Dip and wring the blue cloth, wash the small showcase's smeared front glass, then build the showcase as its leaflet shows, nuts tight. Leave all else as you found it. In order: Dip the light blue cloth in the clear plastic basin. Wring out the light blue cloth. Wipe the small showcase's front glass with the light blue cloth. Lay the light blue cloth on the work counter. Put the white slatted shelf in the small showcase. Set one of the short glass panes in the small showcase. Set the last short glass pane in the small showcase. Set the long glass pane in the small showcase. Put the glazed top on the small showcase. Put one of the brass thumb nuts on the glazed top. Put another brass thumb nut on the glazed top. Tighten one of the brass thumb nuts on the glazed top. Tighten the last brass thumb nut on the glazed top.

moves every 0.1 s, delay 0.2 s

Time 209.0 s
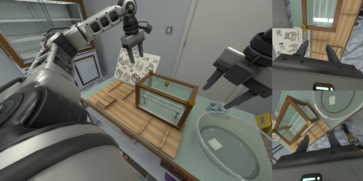C538 R558548303501597524541522412060e597512232 L501548379520597513433523429060e432524340 E547539

done
